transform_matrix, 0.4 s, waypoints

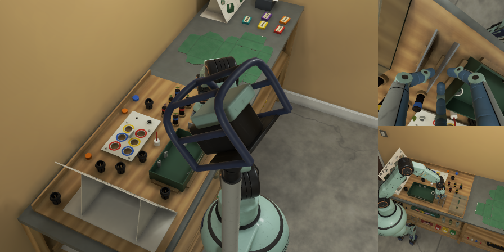R 295 -395 944, 0 -1 -100, -1 100 -1, 28, tips 0 -22 146, 19 11 147, -19 11 147. Base. Camera -200 836 2313, 29 -63 -72, -90 -44 2
matrix: -1.000 -0.009 0.002 0.295 -0.009 1.000 -0.005 -0.395 -0.002 -0.005 -1.000 0.944; gripper: 0.028; thumb: 0.000 -0.022 0.146; index: 0.019 0.011 0.147; middle: -0.019 0.011 0.147
base: 0.000 0.000 0.000

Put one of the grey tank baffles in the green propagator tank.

matrix: -1.000 -0.010 0.003 0.297 -0.010 1.000 -0.006 -0.392 -0.003 -0.006 -1.000 0.918; gripper: 0.014; thumb: 0.000 -0.016 0.145; index: 0.012 0.006 0.145; middle: -0.012 0.006 0.145
